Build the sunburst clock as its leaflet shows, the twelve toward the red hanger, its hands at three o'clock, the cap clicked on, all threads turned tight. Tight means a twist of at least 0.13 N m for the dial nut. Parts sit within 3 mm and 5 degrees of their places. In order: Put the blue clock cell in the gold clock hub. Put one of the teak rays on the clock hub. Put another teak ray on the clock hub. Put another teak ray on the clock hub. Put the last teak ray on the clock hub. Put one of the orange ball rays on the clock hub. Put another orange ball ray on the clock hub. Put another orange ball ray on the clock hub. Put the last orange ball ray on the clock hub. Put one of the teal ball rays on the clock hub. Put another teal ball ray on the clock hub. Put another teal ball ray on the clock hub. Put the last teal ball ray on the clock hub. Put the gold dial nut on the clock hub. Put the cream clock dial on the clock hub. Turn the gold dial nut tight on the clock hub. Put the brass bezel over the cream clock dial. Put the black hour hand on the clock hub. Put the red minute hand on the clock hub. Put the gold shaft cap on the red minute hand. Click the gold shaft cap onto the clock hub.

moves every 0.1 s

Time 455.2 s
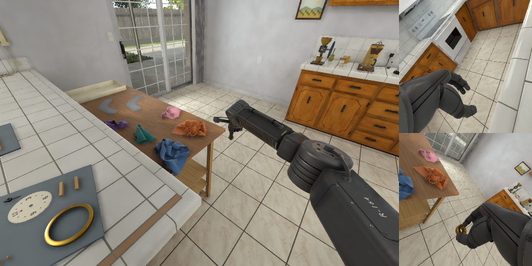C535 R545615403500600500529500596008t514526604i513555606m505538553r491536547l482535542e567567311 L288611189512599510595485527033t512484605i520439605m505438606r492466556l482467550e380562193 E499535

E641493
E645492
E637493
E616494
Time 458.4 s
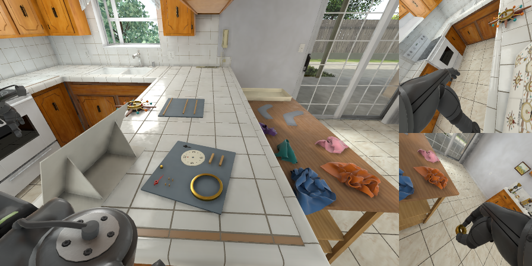C533 R659616310500600500591500542008t514526604i513555606m505538553r491536547l482535542e604568232 L349574366511599495569488429081t513531589i518390590m503389591r490389587l474394569e393539285 E548533

L556444516501514500500e516457501
L564456518501515500500e514466502
L572471521501515501500
L576484522501514501500
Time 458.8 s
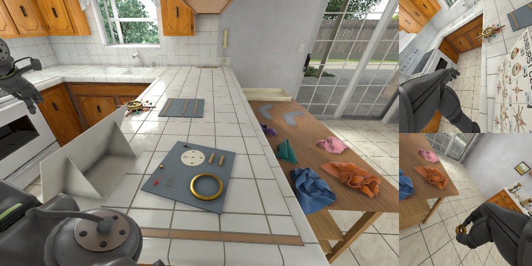C533 R659616310500600500591500542008t514526604i513555606m505538553r491536547l482535542e604568232 L371556373509599494556490418081t513531589i518390590m503389591r490389587l474394569e397526285 E548533

L578493522501513500500
L579497522501513500500
L579499522502513500500
L579499522502513500500
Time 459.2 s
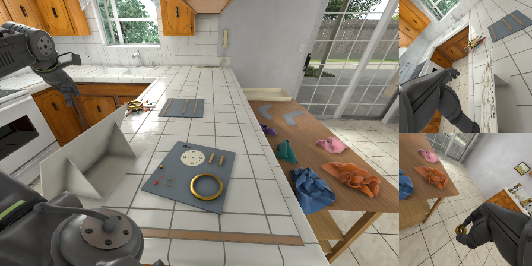C533 R659616310500600500591500542008t514526604i513555606m505538553r491536547l482535542e604568232 L396554381506600494543492410081t513531589i518390590m503389591r490389587l474394569e399523289 E548533

L579499522502513500500e514492527
L579499522501513500500e518490530
L579500522501513500500e524484531
L580501522501513499500e526486534
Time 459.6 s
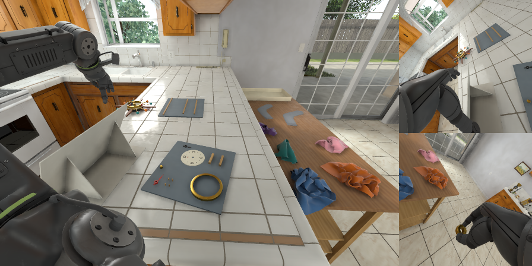C533 R659616310500600500591500542008t514526604i513555606m505538553r491536547l482535542e604568231 L421554390504600494530493405081t513531589i518390590m503389591r490389587l474394569e405519298 E548533

L580502522502513499500e527491536
L579506522502513499500e527498539
L575517521502514500500e525504539
L569531520502514500500e521514540
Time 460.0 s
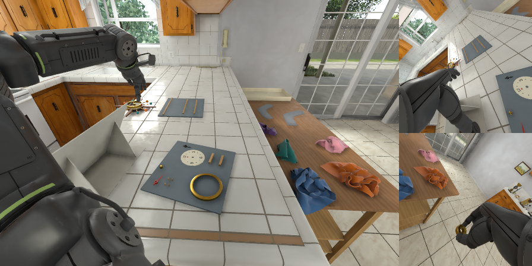C533 R659615310500600500591500542008t514526604i513555606m505538553r491536547l482535542e604568231 L446555397502600494516494401081t513531589i518390590m503389591r490389587l474394569e413517309 E548533

L559547517502514499500e515523537
L549559514502514499500
L541567511502514499500
L536571509502513499500
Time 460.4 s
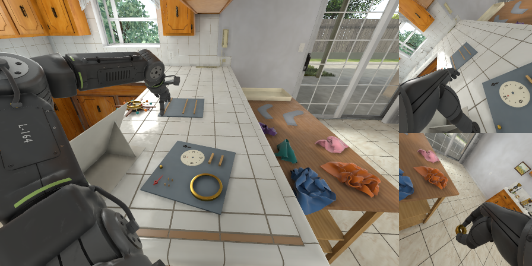C533 R658615310500600500591500542008t514526604i513555606m505538553r491536547l482535542e604568231 L464573403500600495500495400081t513531589i518390590m503389591r490389587l474394569e418524320 E548533

L534573508503513499500
L533575508503513499500e511541528
L532575508502513499500e515543528
L531575508502512499500e522535527
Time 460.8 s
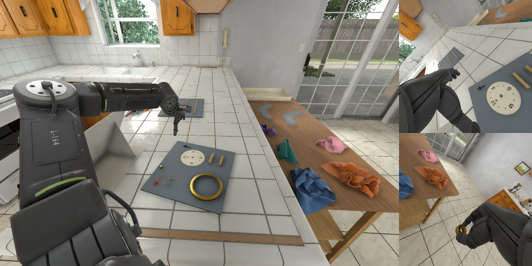C533 R658616310500600500591500542008t514526604i513555606m505538553r491536547l482535542e604568231 L475597407500600497485497401081t513531589i518390590m503389591r490389587l474394569e421536330 E548533

L530574508502512499500e531523526
L528571507502511499500e541511526
L525560505502510499500e544504523
L520547503502508499500
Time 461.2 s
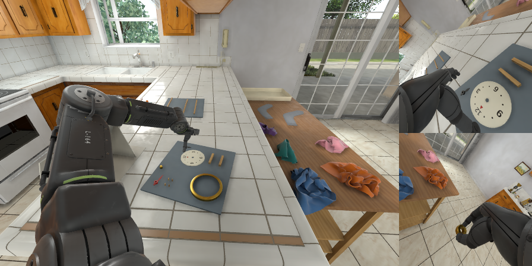C533 R658616309500600500591500542008t514526604i513555606m505538553r491536547l482535542e604568231 L484620410499600498473498404081t513531589i518390590m503389591r490389587l474394569e432541338 E548533

L513529501
hold
L502504499501501499500
hold
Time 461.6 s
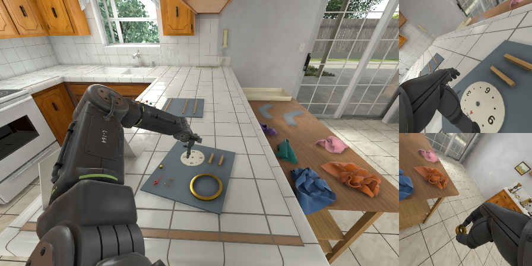C533 R658616309500600500591500542008t514526604i513555606m505538553r491536547l482535542e604568231 L488627411500600500469500405081t513531589i518390590m503389591r490389587l474394569e438542341 E548533

R499499498
hold
hold
L500508498t500498502i500502502m500502502r500503502l501502502
L500517497501500500500t500497503m500501501
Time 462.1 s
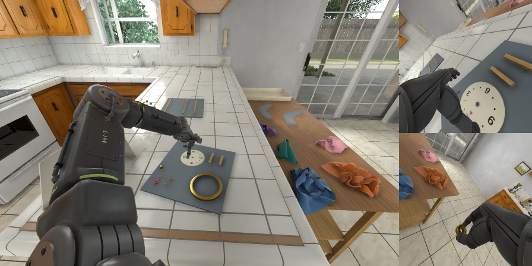C533 R658616310500600500591500542008t514526604i513555606m505538553r491536547l482535542e604568231 L488628411500600500469500405081t513531589i518390590m503390591r490389588l474395570e438543341 E548533

L500523497t500498503m500502502r500502502
L500524497t500498502i500502501m500501500
L500522497t500494504i500505502m500503501
L500518497t500501500i500500499m500501501l500501501
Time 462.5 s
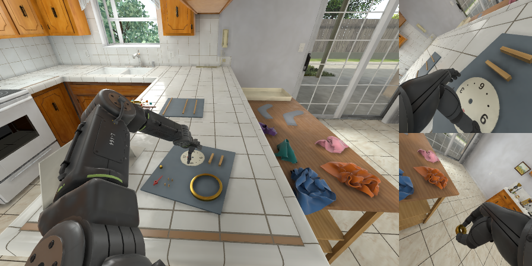C533 R658616310500600500591500542008t514526604i513555606m505538553r491536547l482535542e604568231 L488636410500600500469500405081t513527592i518394593m503392592r490391590l475397571e441546342 E548533

L499511497t500502499i500499500
Li500497499m500499500
L499501498l500500501
hold
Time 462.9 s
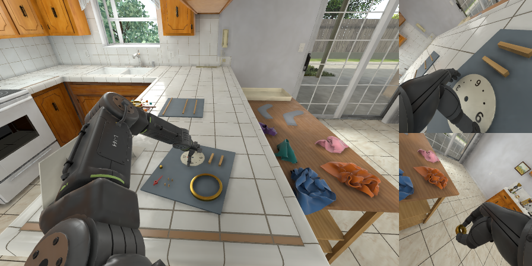C533 R658616309500600500591500542008t514526604i513555606m505538553r491536547l482535542e604568231 L488639410500600501469501405081t513529592i518392592m503392593r490391590l475397572e442548343 E548533

hold
Ll500499499
hold
L500500498
L500501498
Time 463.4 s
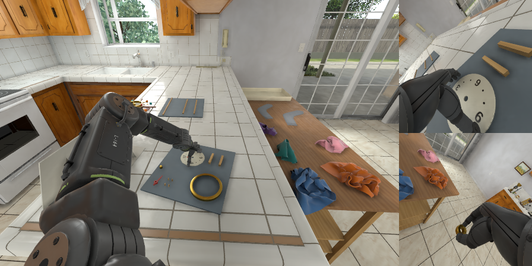C533 R658616310500600500591500542008t514526604i513555606m505538553r491536547l482535542e604568231 L488639410500600501469501405081t513529592i518392592m503392593r490391590l475396572e442548343 E548533

L500502499
L500501499
L500501499
L500501498501500500500
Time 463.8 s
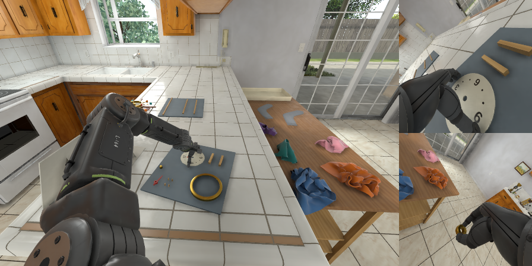C533 R658616310500600500591500542008t514526604i513555606m505538553r491536547l482535542e604568231 L488640410500600501469501405081t513529592i518392592m503392593r490391590l475396571e443548343 E548533

L500502498
hold
hold
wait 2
L500499498
